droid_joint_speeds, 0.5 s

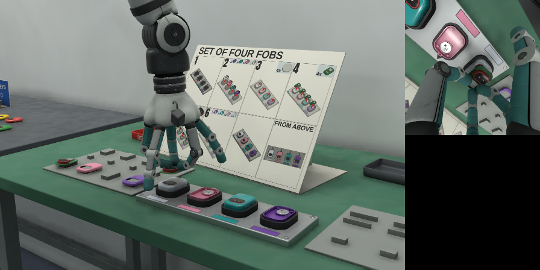R joints 44 42 113 -4 22 -107, 400 -342 856, 2 -5 -100, 39 92 -4, 14, tips 0 -15 133, 94 -30 143, 9 12 133, -8 12 133, -94 -31 143. Torso joints 755. Base. Camera -388 -700 1138, 90 35 -24, 36 -93 -1

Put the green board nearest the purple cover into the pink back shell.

[0.22, 0.17, -0.24, -0.03, 0.01, -0.12, 1.00, 0.000, 0.000, 0.000, 0.000, 0.000, 0.000, 0.000, 0.000, 0.000, 0.000, 0.000, 0.000, 0.000, 0.000, 0.000, 0.000, 0.000, 0.000, 0.000]
